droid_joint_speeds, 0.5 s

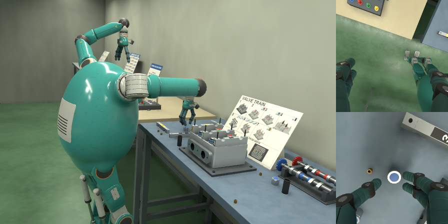R joints 91 34 -78 74 90 -84 -126, 526 -59 916, 0 -1 -100, -100 -8 0, 38, tips 0 -28 145, 12 27 147, -12 27 147. L joints 147 100 -106 95 -62 115 -65, 337 429 1256, 0 0 -100, 0 -100 0, 126, tips 0 75 145, 12 -74 147, -12 -74 147. Torso joints 483. Base. Camera -670 -1289 1400, 62 74 -24, 78 -63 7

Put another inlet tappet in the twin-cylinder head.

[-0.05, -0.01, -0.07, 0.02, -0.03, 0.10, 0.02, 0.70, 0.000, 0.000, 0.000, 0.000, 0.000, 0.000, 0.000, 0.000, 0.000, 0.01, 0.00, 0.00, 0.00, 0.00, 0.00, 0.00, 0.00, 0.000, 0.000, 0.000, 0.000, 0.000, 0.000, 0.000, 0.000, 0.000, -0.001, 0.000, 0.000, 0.000]
